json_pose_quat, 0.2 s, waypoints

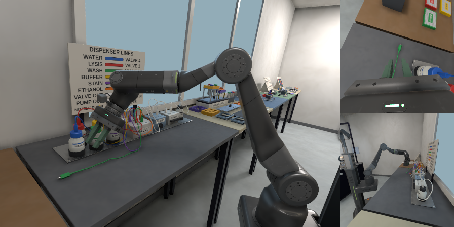R 739 93 107, 32 50 -80, 95 -18 26, 24. Base. Camera 370 615 410, 19 -94 -28, -97 -22 9
{"arm": {"position": [0.739, 0.093, 0.107], "rotation": [0.087, -0.707, -0.634, -0.301], "gripper": 0.024}, "base": [0.000, 0.000, 0.000]}

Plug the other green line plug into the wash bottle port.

{"arm": {"position": [0.760, 0.124, 0.092], "rotation": [0.126, -0.746, -0.573, -0.314]}}
